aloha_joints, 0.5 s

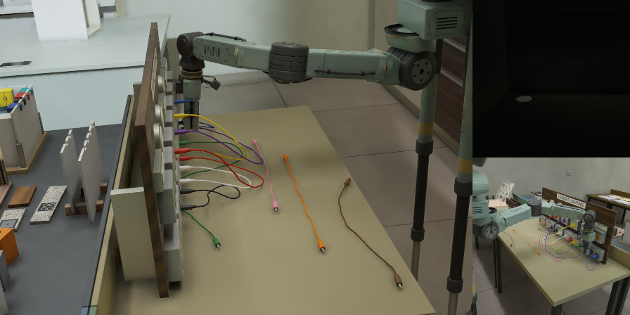R joints -20 102 94 76 -97 -85 -55, 827 -192 64, 11 0 -99, -2 -100 0, 11. Torso joints 618. Base. Camera 836 1567 723, -7 -91 -41, -99 11 -7
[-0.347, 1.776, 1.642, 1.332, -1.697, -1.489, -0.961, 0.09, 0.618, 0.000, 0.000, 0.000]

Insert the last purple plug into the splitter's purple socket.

[-0.346, 1.771, 1.642, 1.320, -1.669, -1.464, -0.959, 0.00, 0.618, 0.000, 0.000, 0.000]
